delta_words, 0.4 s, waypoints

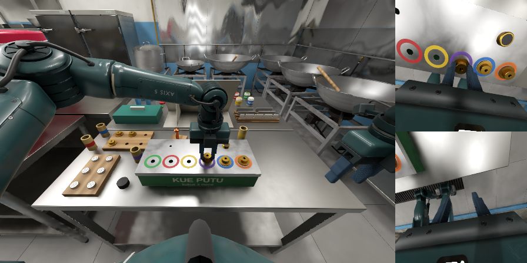R 344 272 176, 0 100 -1, 100 0 -1, 50. L 33 336 301, 0 100 1, 100 0 -1, 26. Base. Head 1 38. Camera 467, 0 62 79, 100 0 0

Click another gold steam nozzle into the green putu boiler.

R right 0 L down 17 tipaway 0 close 25
